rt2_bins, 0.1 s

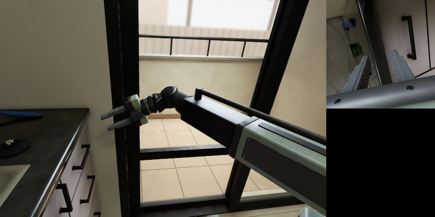R 82 832 891, -65 65 -39, 27 -27 -92, 40. Camera -273 330 1236, 74 52 -43, 59 -80 5

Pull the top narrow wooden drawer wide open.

0 128 128 120 128 128 128 163
